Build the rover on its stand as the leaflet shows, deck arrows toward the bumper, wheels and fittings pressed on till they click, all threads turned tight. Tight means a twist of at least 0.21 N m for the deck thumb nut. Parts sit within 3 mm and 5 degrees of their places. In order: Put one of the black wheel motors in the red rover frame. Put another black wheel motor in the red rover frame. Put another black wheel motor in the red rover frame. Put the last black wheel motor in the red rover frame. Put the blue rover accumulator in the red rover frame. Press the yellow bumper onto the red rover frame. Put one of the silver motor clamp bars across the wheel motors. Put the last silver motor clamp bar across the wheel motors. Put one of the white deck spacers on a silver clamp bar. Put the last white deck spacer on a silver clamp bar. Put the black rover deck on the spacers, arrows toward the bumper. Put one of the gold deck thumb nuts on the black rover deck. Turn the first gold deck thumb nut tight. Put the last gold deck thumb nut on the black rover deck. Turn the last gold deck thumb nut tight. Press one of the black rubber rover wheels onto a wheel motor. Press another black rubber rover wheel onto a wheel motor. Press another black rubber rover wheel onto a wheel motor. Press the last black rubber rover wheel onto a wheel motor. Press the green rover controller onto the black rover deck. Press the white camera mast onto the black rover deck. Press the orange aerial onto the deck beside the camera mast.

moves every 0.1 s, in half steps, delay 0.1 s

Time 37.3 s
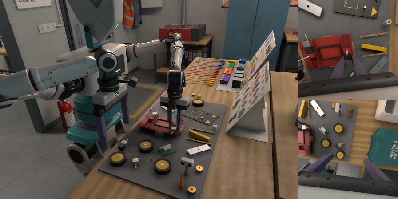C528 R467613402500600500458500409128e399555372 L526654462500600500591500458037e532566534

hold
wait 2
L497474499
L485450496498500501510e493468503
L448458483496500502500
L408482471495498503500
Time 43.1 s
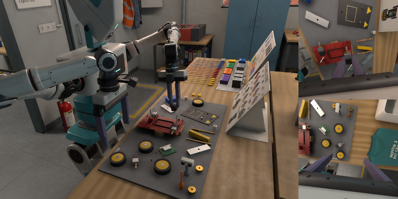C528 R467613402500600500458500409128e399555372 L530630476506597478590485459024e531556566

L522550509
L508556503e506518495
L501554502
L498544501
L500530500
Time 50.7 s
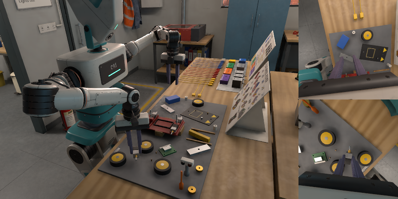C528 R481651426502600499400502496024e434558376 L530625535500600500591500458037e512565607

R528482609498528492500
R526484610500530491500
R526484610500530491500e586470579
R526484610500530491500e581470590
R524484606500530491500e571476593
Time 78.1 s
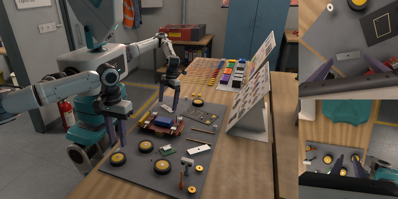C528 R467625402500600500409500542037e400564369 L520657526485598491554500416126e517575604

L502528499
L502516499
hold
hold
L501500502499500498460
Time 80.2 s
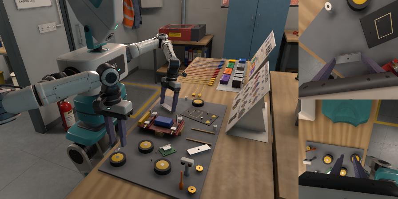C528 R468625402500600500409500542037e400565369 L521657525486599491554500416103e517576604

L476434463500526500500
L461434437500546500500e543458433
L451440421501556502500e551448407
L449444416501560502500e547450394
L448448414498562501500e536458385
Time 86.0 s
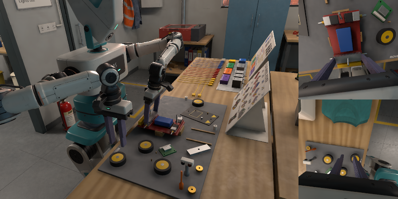C528 R467625402500600500409500542037e400564369 L496649485486599507457500410103e534566548

hold
hold
hold
hold
R523508507500508500518 L501472502
R548518517500516500500 L504444509499500498500
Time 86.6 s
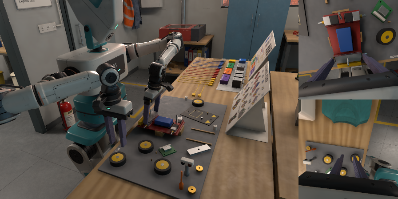C528 R469625402500600500410500545037e402564369 L496647485486599507457500410116e534565549

R572528525500522500500 L524436537498500496500
R589534533500528500500 L545440567497498495500e489470594
R602538538500532500500 L560454589497498493500e483484619
R609540539500534500500 L567468599497500493500e475502629
R612542540499534498500 L571474602497502493500e466516629
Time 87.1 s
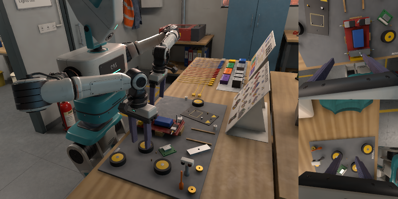C528 R494635411499600500425499567055e430557375 L509633504491600503458499409116e530560575

R612542540501534497500 L571474602498500492500e457520623
R610540541501534497500 L568474601498500492500e449524611
R609540539499534498500 L564476593498500492500e448530596
R611540538498534496500 L555482578499500494500e456526570
R608542537498534496500 L542486560500500496500e465518548
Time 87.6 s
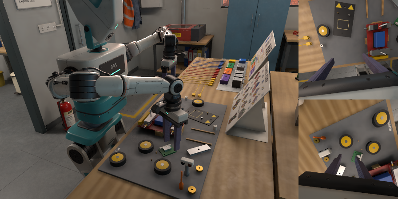C528 R524646422499600500450499587055e459561390 L526626530498600500458499409116e516567603

R594542530501530497500 L527490538500500496500
R574540525501522497500 L515494522
R542534513500512496500 L506498508
R517530503498506496500
R504516498499502498500
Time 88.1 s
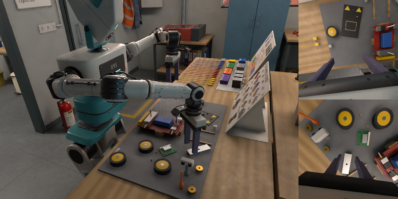C528 R540657428500600500466500594055e472570403 L530625535500600499457499409116e513569608

R500506500
hold
hold
hold
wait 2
R500518500
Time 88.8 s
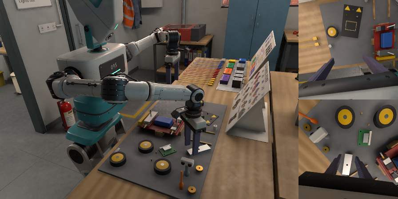C528 R540657428500600500466500594055e472571403 L530625535500600500458500409116e513569608

R500534500
R500530500
R500516500
R500506500
hold
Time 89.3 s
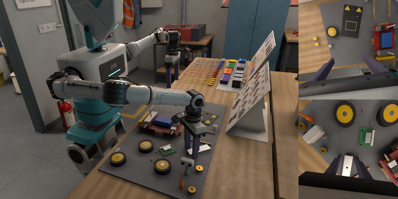C528 R540663428500600500466500594055e472574403 L530625535500600500458500409116e513569608

R500500500500500500460
R500500500500500500460
R500500500500500500460
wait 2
R500500500500500500462
hold
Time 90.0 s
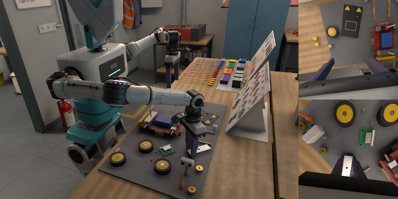C528 R540663428500600500466500594032e472574403 L530625535500600500458500409116e513569608

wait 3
R500490500
R499478503
R497462508500496500500
R494450516500490500500
R483442539500474500500
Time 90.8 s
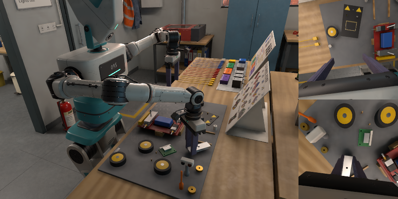C528 R539657429500600500464500593032e472570403 L530625535500600500458500409116e513569608

R473440564500456500500e495456507
R465438576500446500500e497456512
R464438582501444502500e499462516
R465438581501444502500e501466520
R468442577501446502500
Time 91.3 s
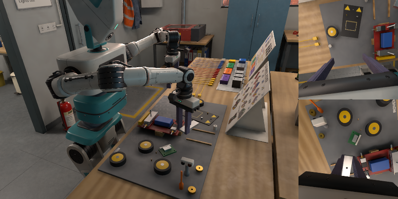C528 R531641448500600500427500569032e471558406 L530625535500600500458500409116e513569608

R471464565501456502500
R478488551502466499500
R489508528502482499500
R496518511
R500516500501500502500
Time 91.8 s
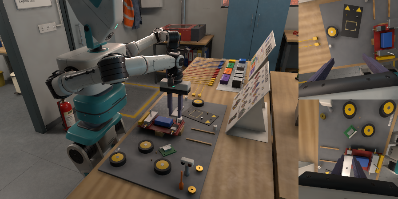C528 R525635461500600500410500543032e472557409 L530625535500600500458500409116e513569608

hold
R500500500
hold
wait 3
R498500501
R495502503
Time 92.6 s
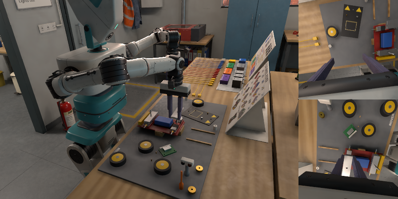C528 R525637461500600500410500543032e472558409 L530625535500600500458500409116e513569608

R496504502
R498504501
R500506500
R500508500
R500508500
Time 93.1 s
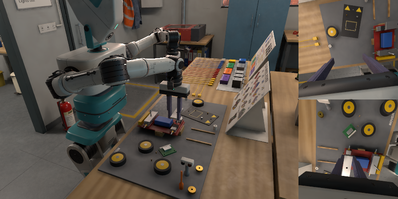C528 R525638461500600500410500543032e472558409 L530625535500600500458500409116e513569608

R500508500
hold
hold
hold
R498518501
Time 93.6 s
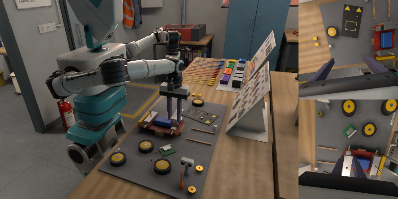C528 R525640461500600500410500543032e472559409 L530625535500600500458500409116e513569608

R498538501
R500544500
R500538500
R500530500
R500522500
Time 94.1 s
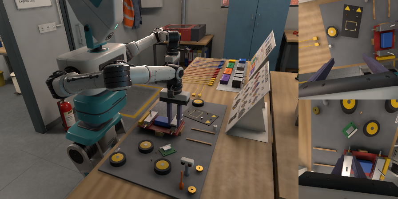C528 R525649461499600500410499543032e474564409 L530625535500600500458500409116e513569608

R500512500
hold
hold
R500504500498500501513
hold
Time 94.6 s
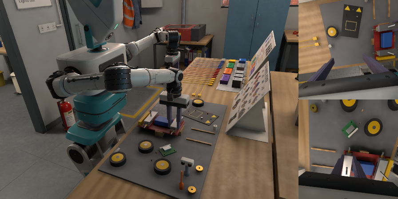C528 R525651461500600500410500543032e474564409 L530625535500600500458500409116e513569608

hold
hold
hold
hold
hold
hold
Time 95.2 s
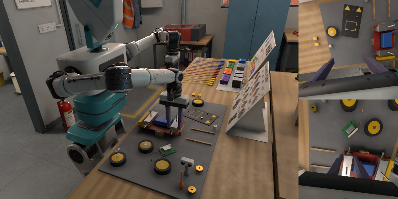C528 R525651461500600499410500543045e474564409 L530625535500600500458500409116e513569608

R492478493 L515516513500490500460
R482460482 L533532527500480500460
R461460459e461466456 L548548539500470500460
R439468436e442466435 L559560549500462500500
R425470423e425472423 L564570556500456500500
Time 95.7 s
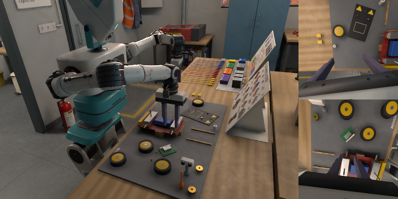C528 R516643453500600500410501543045e466558400 L540635544499600499478499402099e509574612

R421470418 L567572557501456497460
R418470417 L559568549501462497462
R418470417 L545558538501472497500
R418470417 L526546521501484497500
R417470415e390502446 L511534508
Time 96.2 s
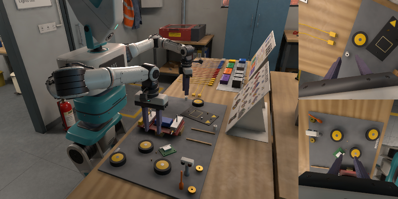C528 R495635430501600500410501543045e440555380 L553652555500600500508500400040e507579614

R417470415e382508452 L503518501
R418470417e382518461
R423472422e390524473
R431474429499500503500
R444480443
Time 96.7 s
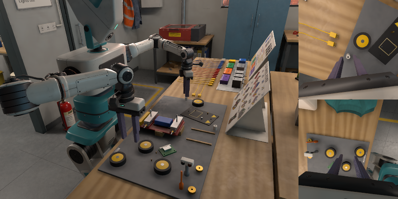C528 R474627409501600500410501543045e409561370 L553654555500600500509500400040e507579614

R457486456
R473490471
R488494484
R497498493
R499500498
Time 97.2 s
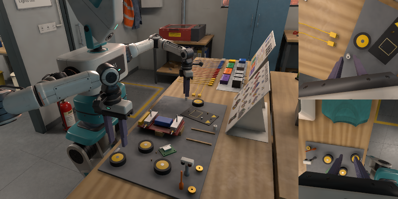C528 R468625402500600500410500543045e400565369 L553654555500600500509500400040e507579614

hold
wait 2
L502516499
L502532499
L500532500
L500524500
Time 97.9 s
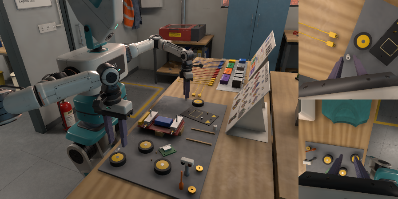C528 R467625402500600500410500543045e400565369 L553659555500600500509500400040e508580614

L502518499
L502510499
L500504500
hold
L500500500500498500460
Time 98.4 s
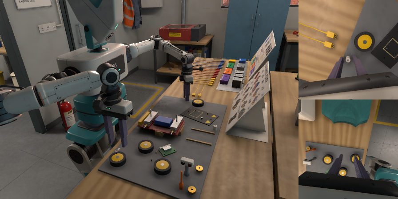C528 R467625402500600500410500543045e400565369 L554662555500600500509500400040e508581614

L500500500
hold
hold
hold
hold
